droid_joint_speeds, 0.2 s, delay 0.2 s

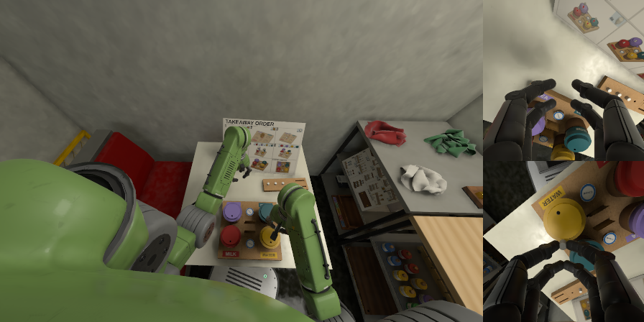R joints -32 -42 60 101 105 164 62, 301 -60 156, 1 0 -100, 24 97 0, 7, tips 18 -12 146, 18 11 146, -18 5 145, -18 -5 145. L joints -5 -21 68 66 119 149 -101, 461 163 155, 0 0 -100, 70 -71 0, 23, tips 19 20 146, 18 -20 147, -18 -19 147, -18 20 146. Torso joints 730. Base. Camera 100 24 816, 55 19 -82, 33 -95 0

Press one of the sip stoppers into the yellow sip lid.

[-0.09, -0.12, 0.07, 0.05, 0.02, -0.02, 0.11, 1.00, 0.000, 0.000, 0.000, 0.000, 0.000, 0.000, 0.000, 0.000, 0.000, 0.000, 0.000, 0.000, 0.00, 0.00, 0.00, 0.00, 0.00, 0.00, 0.00, 0.81, 0.000, 0.000, 0.000, 0.000, 0.000, 0.000, 0.000, 0.000, 0.000, 0.000, 0.000, 0.000, 0.000, 0.000, 0.000, 0.00]
